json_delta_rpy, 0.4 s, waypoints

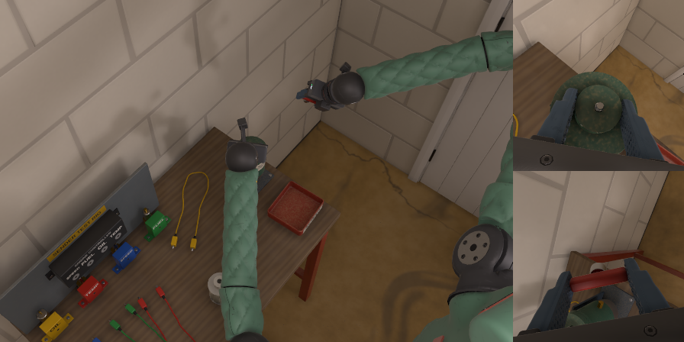R 576 -738 285, 53 -31 -79, -85 -21 -48, 55. L 706 -579 205, 9 -69 -72, -99 -14 0, 46. Camera 425 311 1584, 15 -50 -85, -95 -30 1

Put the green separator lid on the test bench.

{"right": {"position": {"x": 0.0, "y": 0.3, "z": 0.3}, "grip": 0.41}, "left": {"position": {"x": 1.2, "y": 11.2, "z": 49.0}, "rotation": {"roll": 0.0, "pitch": -0.1, "yaw": 0.0}, "grip": 0.32}}
